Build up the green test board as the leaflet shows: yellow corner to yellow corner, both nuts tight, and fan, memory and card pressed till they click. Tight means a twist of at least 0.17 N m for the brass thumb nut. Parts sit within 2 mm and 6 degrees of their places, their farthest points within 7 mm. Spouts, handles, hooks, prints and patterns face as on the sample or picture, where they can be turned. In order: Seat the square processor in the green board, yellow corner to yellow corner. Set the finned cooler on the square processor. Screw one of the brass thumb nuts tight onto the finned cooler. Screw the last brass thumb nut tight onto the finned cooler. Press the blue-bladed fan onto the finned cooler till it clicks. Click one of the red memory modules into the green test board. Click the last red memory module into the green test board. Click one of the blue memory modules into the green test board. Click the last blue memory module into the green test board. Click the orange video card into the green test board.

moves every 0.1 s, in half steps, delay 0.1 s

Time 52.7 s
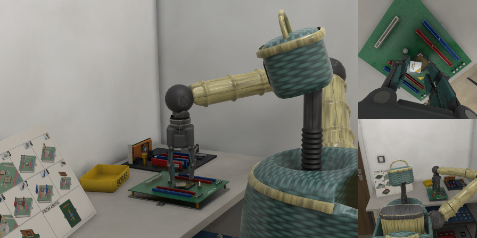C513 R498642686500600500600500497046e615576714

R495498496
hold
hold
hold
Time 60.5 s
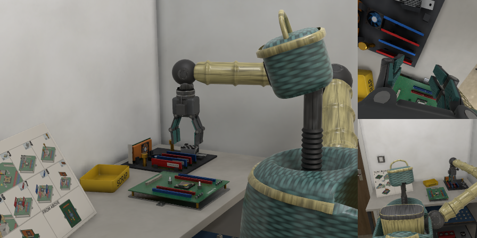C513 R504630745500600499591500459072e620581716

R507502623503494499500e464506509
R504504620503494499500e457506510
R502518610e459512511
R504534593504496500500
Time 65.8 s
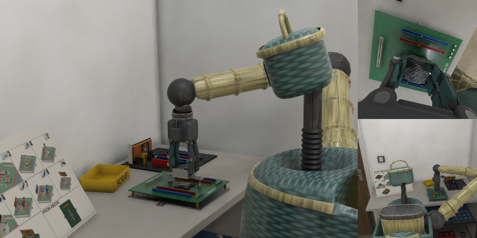C513 R500638688500600501586500449053e618571711

R500508500
R500510500
R500512500
R499512497
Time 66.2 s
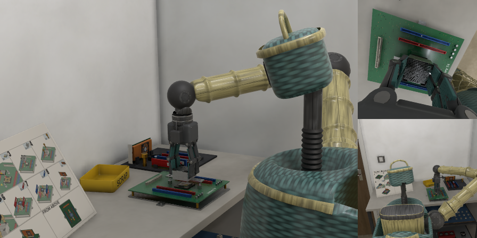C513 R500640688500600500586500449053e617571711

R501512498
R500510500
hold
hold
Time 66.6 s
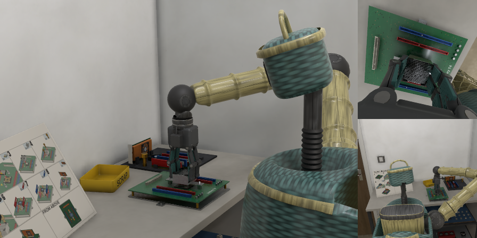C513 R500642688500600500586500449053e617572712

R499500497500500500510
hold
R500498500
R500498500
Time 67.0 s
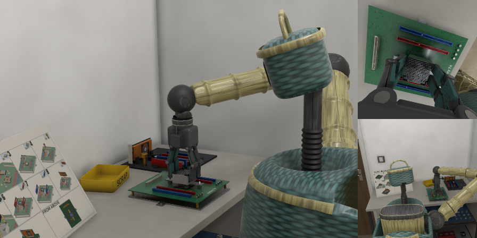C513 R500643688500600500586500449063e617572712

hold
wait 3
R500478500
R499454502500500500480
R495436506500496500500e504486493
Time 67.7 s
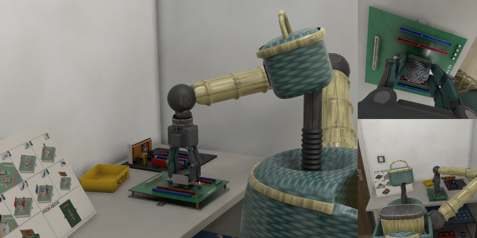C513 R500641688500600500586500449063e617571711

R489432517500490500500e498488495
R474456549500476500500e484498501
R459484580500458500500e470512512
R451500596500442500500e460520518
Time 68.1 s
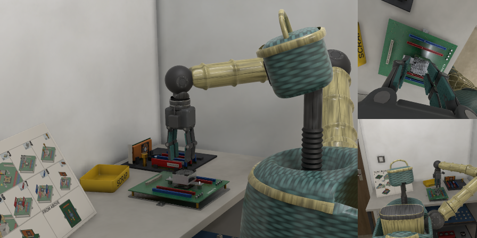C513 R498628693500600500590500457043e617569710

R452502599500434500500e457520519
R453500595502430501500e455520518
R453502593502428501500e455520516
R453502591502428501500e453520515
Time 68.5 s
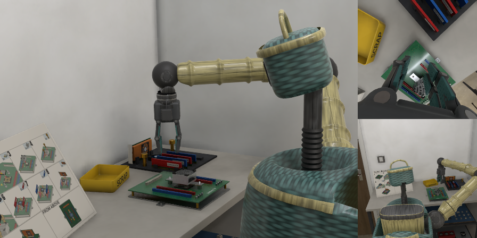C513 R487628715500600499600500504043e607573714

R454502589502428501500e451520514
R454500593502428501500
R453502597502430501500
R449502600502434501500
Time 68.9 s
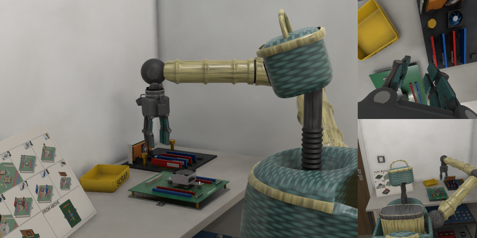C513 R477628735500600499583500555043e596577717

R450504598502442501500e428520505
R460520578502462501500e444526506
R471538555502480501500
R486542529504492502500
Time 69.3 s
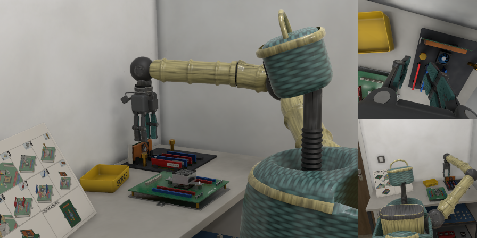C513 R467630755500600499554501584043e581582718

R496540507
R501526498
R499510497
hold
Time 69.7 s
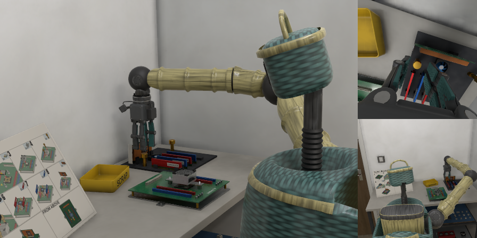C513 R465638759500600500551500586043e579585719

hold
hold
hold
R500512500
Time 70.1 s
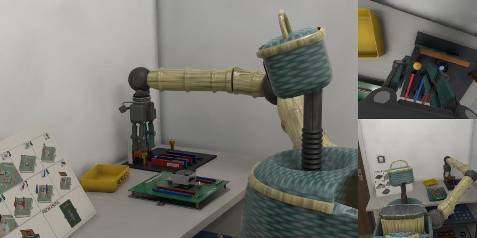C513 R465638759500600500551500586043e579585719

R500526500500498500500
R500530500
R501526498
R501514498
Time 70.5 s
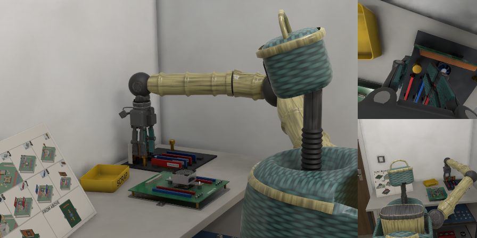C513 R465643759500600500551500586043e579586720

R501506498
hold
hold
R498498499500500500472
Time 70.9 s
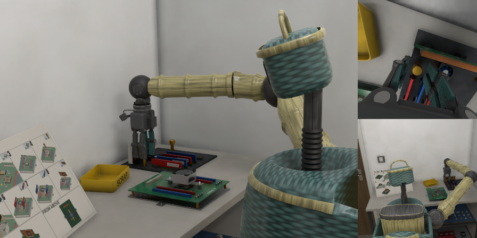C513 R465645759500600500551500586043e580587720

hold
hold
hold
hold
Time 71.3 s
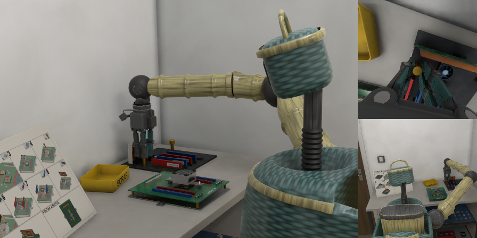C513 R465645759500600500551500586021e579587720

hold
R501478498e500498500
R503452495e502490496
R507430481
R512420461
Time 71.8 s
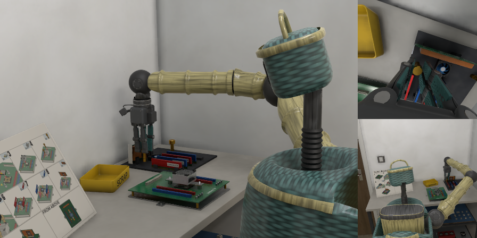C513 R466638758499600500551500586021e580586720

R519434438
R529456418
R536478404e554490500
R538492394e555498500
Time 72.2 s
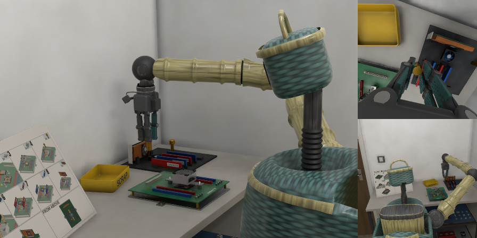C513 R471626744499600501551500586021e587579718

R539498388e552496499
R540500386e546496498
R540500386e542496496
R541502389e538496496
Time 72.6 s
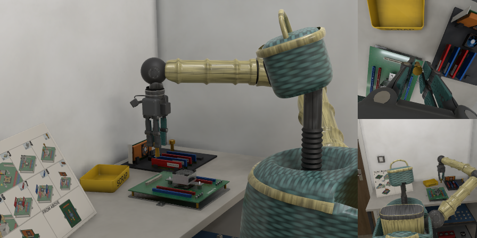C513 R480626719499600501551499586021e599578717

R539508392e531496495
R535516401e524498496
R523526431e515504501
R511530463e505508504
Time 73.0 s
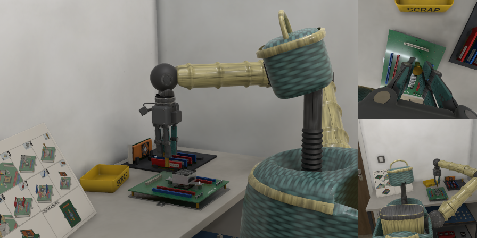C513 R488628698499600501551499586021e606577716

R505522485
hold
R500500496
R499500497
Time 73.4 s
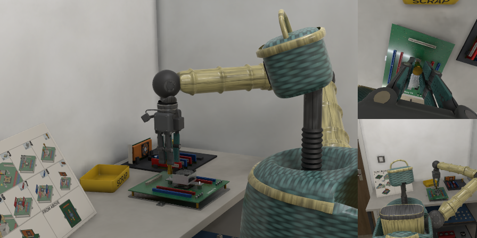C513 R489632695500600500551500586021e607579717

hold
hold
R500502500
R498504499
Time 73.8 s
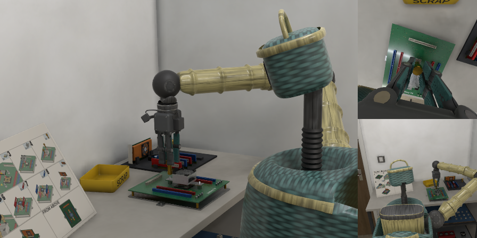C513 R489632695500600500551500586021e607579717

R498508499
R500510500
R500510500
R501508498
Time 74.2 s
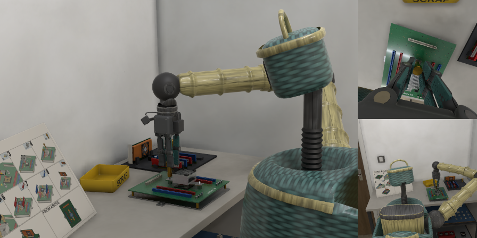C513 R489634695500600500551500586021e607579717

R499506497
hold
hold
R500504500500538500508
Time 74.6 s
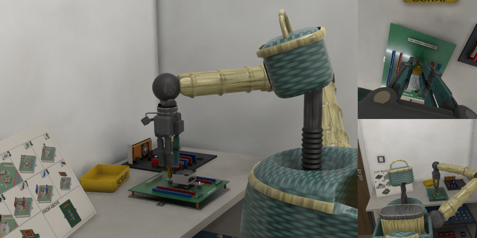C513 R489634695500600500551500586021e607579717

R500500500500576500500
R501500498500594500500e501480489
R501500498500602500500
R500500500500604500500
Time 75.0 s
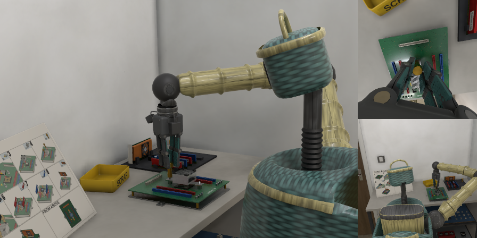C513 R489635695500600500589500546022e607576716

R498498499500604500500e501472485
R499498497501604498500
R500498500501604498500
R501498498502604501500e502468479
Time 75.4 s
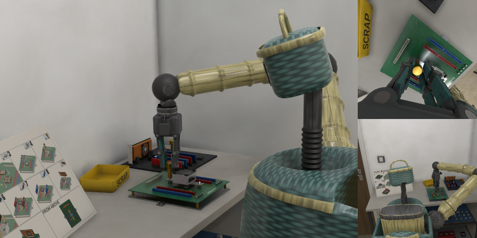C513 R489635695500600500595500468022e607569712

R501498498502604501500
R500498500500604500500e499464475
R498498499500608500500
R501500498501610498500e495456469
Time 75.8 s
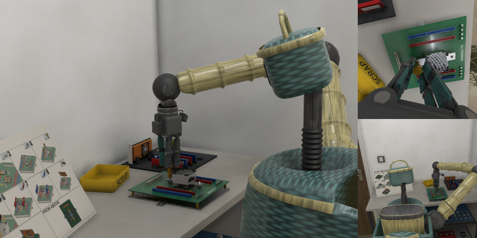C513 R489635695500600499543500410022e608562707

R501498498502608501500
R500500500502608501500e494452462
R500498500500610500500
R498498499501610498500e486446451
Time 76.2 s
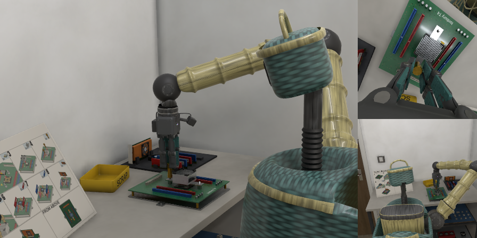C513 R489635695500600500462499407022e606551699

R499498497501610498500
R501500498501610498500e478442440
R501498498502608501500
R498498499502608501500e473442433
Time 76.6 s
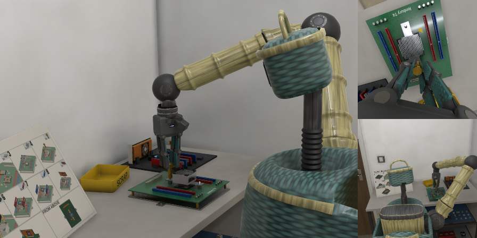C513 R489635695500600499406500466022e602539687

R498498499501610498500
R500498500501610498500e460444423
R500498500502608501500
R500498500502608501500e453452415
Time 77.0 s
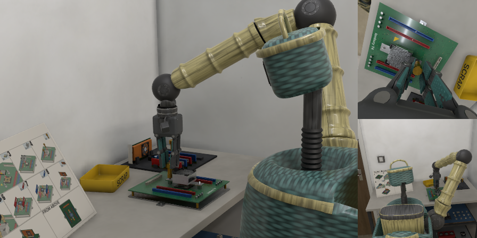C513 R489635695500600500412500547022e595526671

R500498500500610500500
R500500500501610498500e441462411
R500500500501608498500
R500500500503602499500e437476411
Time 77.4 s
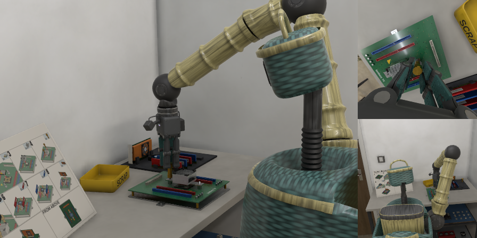C513 R489635695500600499476501597022e583517652

R500498500503594499500
R500498500502566501500
R500498500502528501500
hold
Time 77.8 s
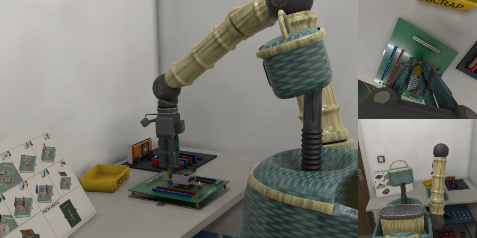C513 R489635695499600500534500594022e571513635

hold
hold
R500498500
R500494500e491498491
Re492498489
